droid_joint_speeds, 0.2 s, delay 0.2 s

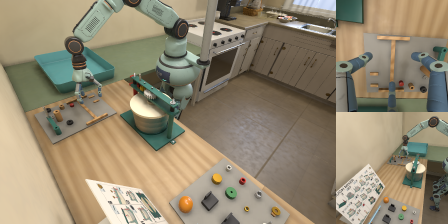R joints 2 50 75 14 49 11, 617 22 119, 5 18 -98, 92 -38 -2, 97, tips 0 -57 146, 49 28 146, -48 28 146. Torso joints 306. Base. Camera 828 817 661, -55 -53 -64, -74 67 7

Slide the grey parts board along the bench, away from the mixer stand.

[0.04, -0.14, 0.26, -0.12, -0.16, 1.45, 0.32, 0.000, 0.000, 0.000, 0.000, 0.000, 0.000, 0.000, 0.000, 0.000, 0.000, 0.000, 0.000, 0.00]
